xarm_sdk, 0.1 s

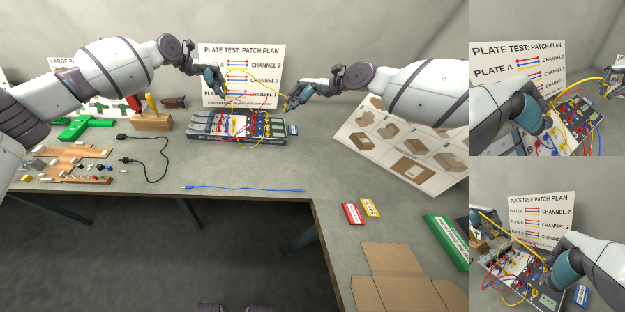R 817 -199 969, -12 61 -79, 98 20 0, 0, tips 22 43 153, 24 70 155, 9 56 79. L 869 81 994, -26 -53 -80, -93 37 6, 0, tips 21 -45 152, 24 -72 154, 9 -56 78. Base. Camera 223 3 1352, 63 3 -78, 4 -100 0
right.set_servo_cartesian([817.3, -198.7, 968.8, -179.9, -38.1, 101.2])
right.set_gripper_position(0)
right.move_thumb(22.0, 43.4, 152.8)
right.move_index(24.4, 69.6, 154.8)
right.move_middle(8.5, 56.2, 78.5)
left.set_servo_cartesian([869.1, 80.6, 994.2, 176.0, -36.2, -109.5])
left.set_gripper_position(0)
left.move_thumb(21.3, -45.4, 152.3)
left.move_index(24.2, -71.8, 154.0)
left.move_middle(9.0, -55.8, 78.4)
base.move(0.0, 0.0, 0.0)

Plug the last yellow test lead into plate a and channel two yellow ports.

right.set_servo_cartesian([841.6, -187.1, 949.5, -180.3, -38.0, 101.1])
right.set_gripper_position(1)
right.move_thumb(24.7, 59.3, 147.8)
right.move_index(27.3, 54.4, 149.3)
right.move_middle(8.5, 55.8, 78.5)
left.set_servo_cartesian([888.6, 62.6, 963.2, 177.9, -37.9, -111.6])
left.move_thumb(23.4, -58.9, 147.9)
left.move_index(26.6, -58.5, 149.4)
left.move_middle(9.0, -55.8, 78.3)
base.move(0.0, -0.1, 0.0)
